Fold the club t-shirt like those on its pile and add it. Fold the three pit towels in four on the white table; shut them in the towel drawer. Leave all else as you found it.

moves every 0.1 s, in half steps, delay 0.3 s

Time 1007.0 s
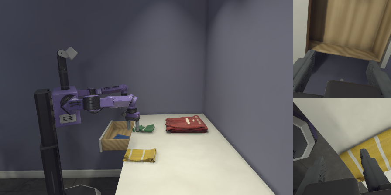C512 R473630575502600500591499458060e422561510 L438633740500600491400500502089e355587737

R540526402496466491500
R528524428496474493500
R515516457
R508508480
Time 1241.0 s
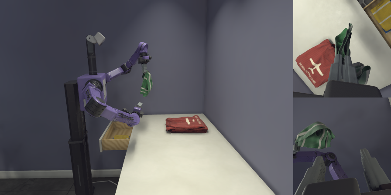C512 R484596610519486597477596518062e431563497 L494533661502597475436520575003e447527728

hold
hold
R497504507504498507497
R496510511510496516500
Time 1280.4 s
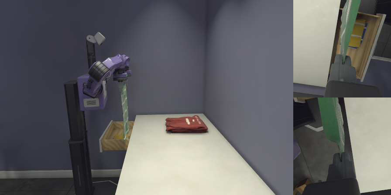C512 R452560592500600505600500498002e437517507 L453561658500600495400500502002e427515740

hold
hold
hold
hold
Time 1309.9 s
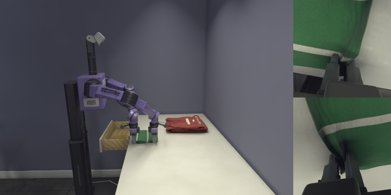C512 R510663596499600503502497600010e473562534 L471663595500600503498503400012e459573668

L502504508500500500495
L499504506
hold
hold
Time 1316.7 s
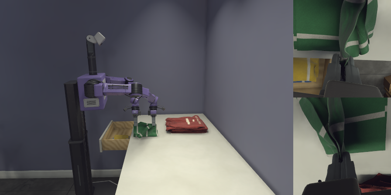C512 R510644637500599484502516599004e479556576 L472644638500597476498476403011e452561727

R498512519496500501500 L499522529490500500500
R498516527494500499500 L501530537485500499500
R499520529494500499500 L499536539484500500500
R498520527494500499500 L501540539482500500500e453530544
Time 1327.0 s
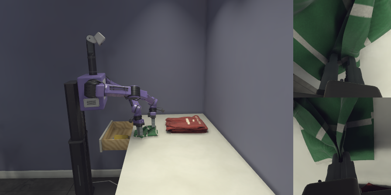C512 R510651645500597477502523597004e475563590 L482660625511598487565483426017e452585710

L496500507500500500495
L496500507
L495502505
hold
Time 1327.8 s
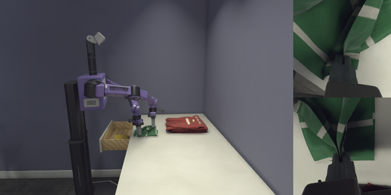C512 R510651645500597477502523597004e475563590 L480660627511598486565482426002e451585712

L500494500500502498500
L499486502495508495500
L496476509490514492500e486498534
L492470518485518489500
L490468525483524488500
L487474530481530488500
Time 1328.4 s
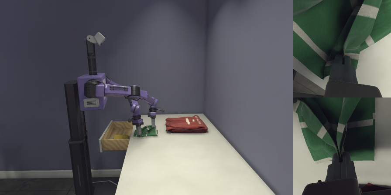C512 R510651645500597477502523597004e475563590 L480659627512598486563481425002e451585713

L485478532481534490500
R500502502 L484482537481536490500
L483484541481538490500e450486567
R499504502 L484488543482538492500e447486564
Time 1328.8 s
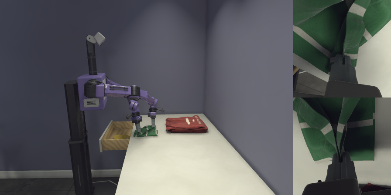C512 R510651645500597477502523597004e475563590 L479655630516596477554472421002e446584723

R499504502 L484494545480538494500
R501506504 L484500545481538496500
R501506504 L486504546481536496500
R501508504 L489508548483534496500
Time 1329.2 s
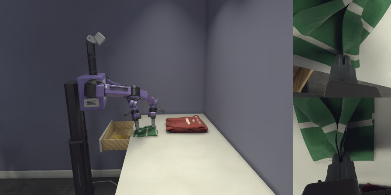C512 R510651646500597477502523597004e475563590 L476652637514591462532459415002e439581734

R501508504 L492510543485530495500
R501508504 L494510534487524497500
L497506521491516498500
hold
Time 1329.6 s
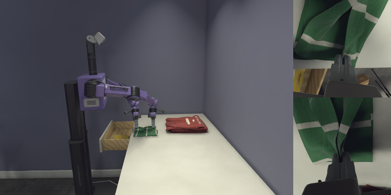C512 R510652646499597477502523597004e474564592 L474652644508587451515450415002e431578742

hold
L498500500
hold
hold
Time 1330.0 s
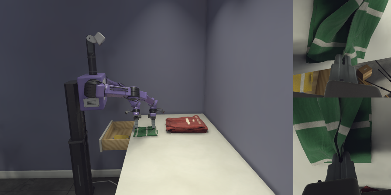C512 R510653647500597477502523597004e474565592 L473653650502583444503444417002e427577745

hold
hold
R500502502 L499502506498502500500
R501504504 L499502513
R501506506 L499504521496504499500
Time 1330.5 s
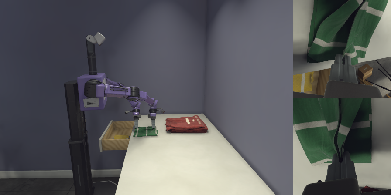C512 R510653647500597477502523597004e474565592 L473653650502583444503444417002e427577745

R502508508 L498506527494506499500
R502510510 L499510531492508500500
R503514512 L497514532492508500500e476506510
R505516511 L497518530
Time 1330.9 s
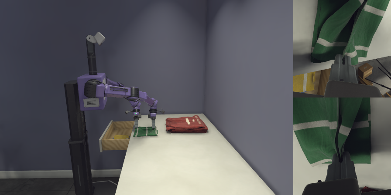C512 R510654647499597477502523597004e473565593 L472654652501582443502443418002e426577746

R504518509 L496522526496502501500
R504516507 L496520519
R503514505 L497516513498500500500
L497510507
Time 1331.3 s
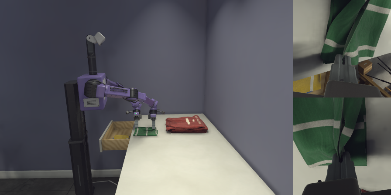C512 R510656649499597477502523597004e471568597 L472656657499580440499440420002e423577748

L497506503
hold
hold
hold
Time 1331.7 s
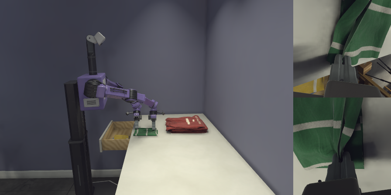C512 R511659651499597477502523597004e469570599 L472659659499579438499438421002e421578748

R499500506504500499510 L499500506500500500510
R497502515506500499520 L501496514500500500519
R496500526508498500500 L503490520502500500500
R497496530508498500507 L501484522504500501505
R498492527 L500482525506500501500
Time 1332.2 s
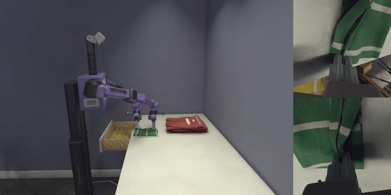C512 R511659651499597478502522597007e469570599 L472659659499579438499438421012e421578748

R499488521504500499505 L499480523506500501505
R499478515 L500474516512500499500
R502466508504500501505e516482480 L499466506518500500507
R502452501508500500500 L497458495529500499500
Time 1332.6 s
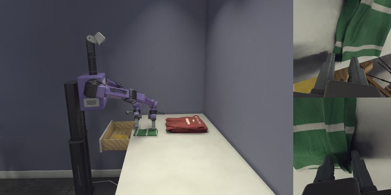C512 R510658654500598481501519598031e468571601 L472657662499580439499439420026e420576750

R503444493510500500504 L496452484537502501505
R499446480512500499500 L498452467541500500500e558486474
R498452466513500501503 L500460455545500500505
R499458451513500501500 L500464440545500498500
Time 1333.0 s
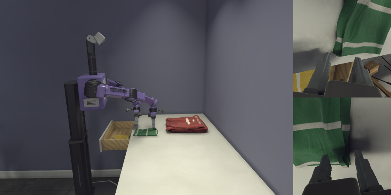C512 R510654657500599484501516599041e470568599 L472652665499585448499448415038e420572751

R499464443513500501500 L500468432540500497500
R498472447e522476419 L500474438533500498500
R499480459506500501500e512482438 L499480453524498498500
R498486476504500501500e508494463 L498490474
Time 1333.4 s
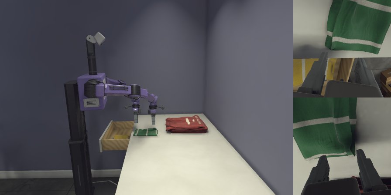C512 R510645653500600491501509600048e476559587 L471645658499595470498470405048e432570745

Re504496483 L497494488506500501503
R498498499
L500498500
R500500500
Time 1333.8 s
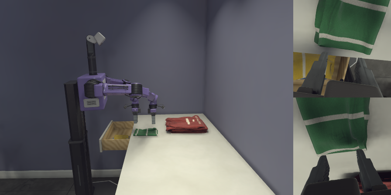C512 R510641645500600496501504600048e479555575 L472641649500599485498485401048e444568735

hold
hold
hold
hold
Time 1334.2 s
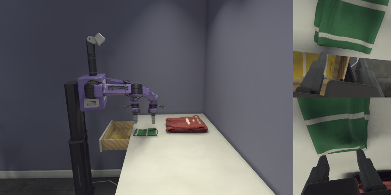C512 R510641645500600496501504600048e480555574 L471641649500599486498486401051e445568734

hold
hold
R502500500
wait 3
R500506490 L501506485504500499500
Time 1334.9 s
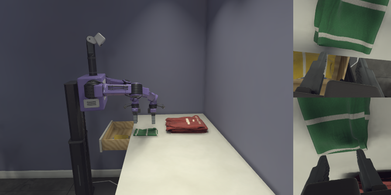C512 R510641645500600496501504600048e480556574 L471641649500599486498486401051e445568734

R501512477504500501500 L501512471508500500497
R501522463508500500500 L503522452514500499500
R503530452510500500500 L504528439520500499500e555510413
R504538446512500499500 L504536431524500498500e557516394
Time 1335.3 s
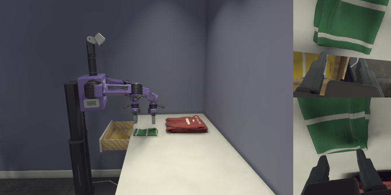C512 R510641644500600496501504600048e480556574 L471641649500599487498487401051e445568734

R504544448515500501500 L503542434529500499500
R503554452515500501500 L505552441526500498500
R503558460515500501500 L505558452520500499500
R501556471512500499500e492536465 L505554468514500499500e511528434
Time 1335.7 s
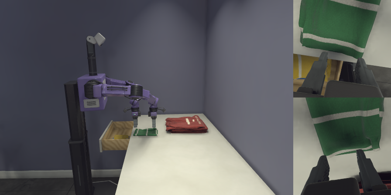C512 R511645638500600501501499600048e480557566 L472645640500600497498497400048e454569721

R502544483e492532477 L502544483
R501526494 L503526493504500499500
R501512498502502500500 L500512498
hold
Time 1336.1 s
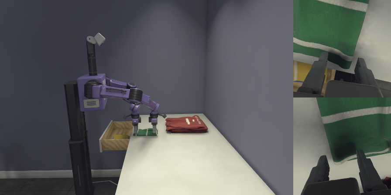C512 R511656630500599510501490599048e479562558 L473656631500599511498511401048e460573704

hold
L500500500
hold
hold
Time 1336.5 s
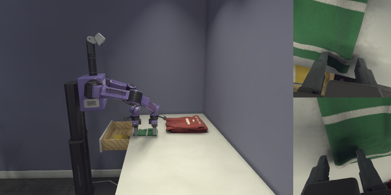C512 R512658629500599512502488599048e479565556 L473658630500599512498512401048e459575702

hold
L500500502
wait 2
R498506500 L500506500
R498512500 L500512500
R498518500 L500518500
R498518500 L500518500
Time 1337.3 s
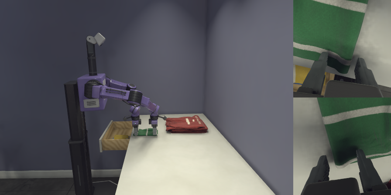C512 R512658629500599512502488599048e479565556 L473658631500599512498512401048e459575702

R498518500 L498518500
R500518502500500500493 L499518502500500500494
R501512504502500500500 L499512504502500500500
R499506506502498500489 L501506506502500500494
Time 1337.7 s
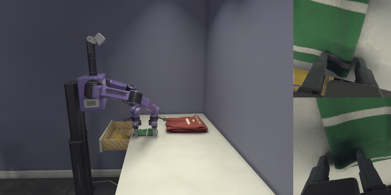C512 R511661630500599512502488599048e479566557 L473661631500599512498512401048e459576701

R500502508 L502502508502500500500
R500502510504500499493 L500502508502500500494
R500502510 L500502510504500499500
R500500510506500501493 L500500510506500501493
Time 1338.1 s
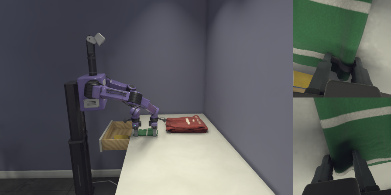C512 R511663630500599512502488599036e478567558 L473663631500599513498513401036e459577701

R500502510506500501500 L500502510506500501500
R500502510506500501494 L500502510506500501494e500504498
R500502508506500501500 L500502508506500499500
R500502510506500501493 L500502508506500499493
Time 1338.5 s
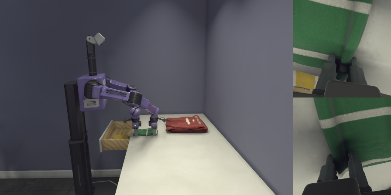C512 R511663632500599514502486599023e478568558 L473663633500599515498515401023e459576701

R500502510506500501500 L500502510506500501500
R500502510506500499500 L500502510506500501500
hold
hold
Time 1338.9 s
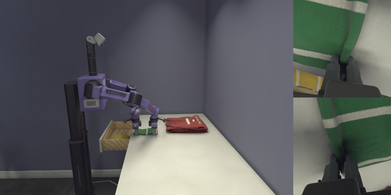C512 R511663633500598518502482598012e478568558 L473663634501598518498518402013e459577700

hold
R501502504502500501494 L500502502500500500494
R501502504502500501494 L500502502500500500494
R502502501500500500495 L500502502500500500494
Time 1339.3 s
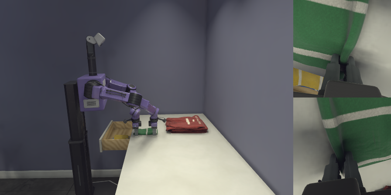C512 R511663634500598520502480598012e478569557 L473663635500598521498521402013e459576700

R502502500500500500495
R502502500500500500495
hold
hold
hold
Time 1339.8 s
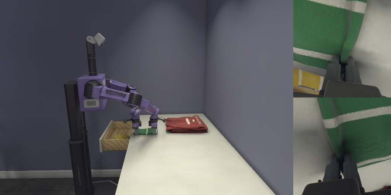C512 R511663634500598521501479598010e478569557 L473663635500598521498521402011e460576700

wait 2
R500494500496500499500 L500494502496500501500
R500484502494500499500 L501484504494500499500
R501470506490500500500 L501470506492500500500
R500462508490500500500e505480511 L500462508490500500500
R501454512488500501500 L500456510488500501500e494484543
R499454515488500501500 L499454513488500501500
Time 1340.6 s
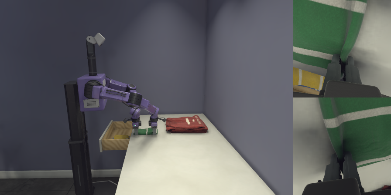C512 R511662634500598519501481598009e478568557 L473662635500598519498519402007e459575701

R500452516488500501500 L500454516488500501500
R500454518490500500500 L500454518490500500500
R501456520490500500500 L499456521490500500500
R501456520492500500500 L501456520492500500500
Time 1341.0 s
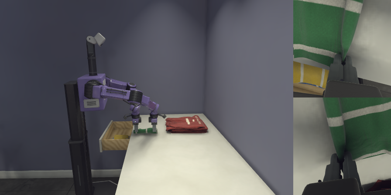C512 R511655636500599513502487599009e479564560 L473655637500599513498513401005e459572707

R500464518494500499500 L500464518e489486533
R501472512496500499500 L501474514496500501500e490492527
R500484508 L499486506
hold
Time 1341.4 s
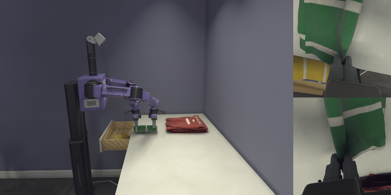C512 R511647639500600507502493600009e480559565 L473647640500600507498507400005e457568715

L500498500
hold
hold
R500486508498504500500 L499484506498502500500
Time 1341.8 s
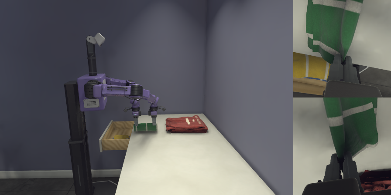C512 R511644641500600505502495600009e480557567 L473644642500600505498505400005e456567718

R501468514496506501500 L499466515496506499500
R503446520494510501500 L503446528494510499500
R503434522492514500500e500468527 L503436540492514500500e473470558
R504438516492522500500 L507440546494522501500e470476556
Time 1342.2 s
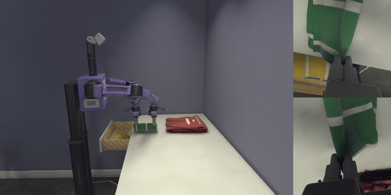C512 R511643641500600505502495600009e480557567 L473643642500600505498505400005e456567718

R506452507494530501500 L509452545496528501500
R505466497496534501500 L514464542498534500500
R508472492498538500500 L518472539500538500500
R508478490500538500500 L521476538500540502500
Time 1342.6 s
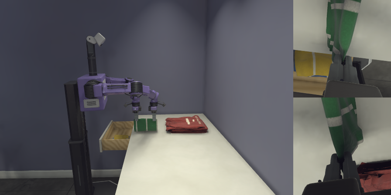C512 R512634644500600501510499600009e480552571 L474634648500600501490501401005e452562726

R508480490500540500500 L524480542500540502500
R507484488500538500500 L529486543500538500500e477506526
R508488490500538500500 L531490544500538500500
R506494490500538500500 L532494540500538500500
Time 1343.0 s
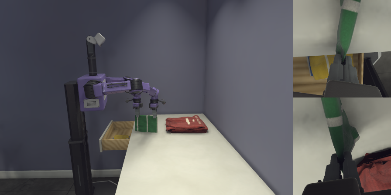C512 R513629644500600500530501595009e480547571 L477629654500600500469500405005e449559732

R506496492500540500500e500492498 L531498536500540500500
R507498494500540500500e500496498 L533500533502540500500
R505500495500540500500e500498500 L537500532502540500500
R505500495500538500500 L541500533500538500500
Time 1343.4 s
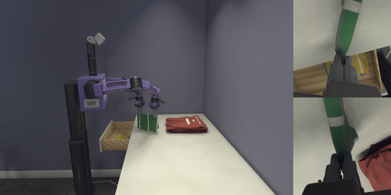C512 R514627642500600500551501586009e480544571 L482626662500600500449500414005e445560736

R505500495500538498500 L545500533500538500500
R505500495500538500500 L547500534500538500500
R505500497500540500500 L549500532500540500500
R505500497500540500500 L548500530500540500500e500512498
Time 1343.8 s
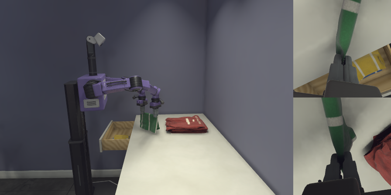C512 R515626641500600500569500572009e480544571 L488626667500600500431500428005e444561738

R503500497500540500500 L550500527500540500500
R503500497500538500500 L549500525500540498500
R502500500500538500500 L548500521501540498500
R502500500500538498500e499494504 L550500519501540498500
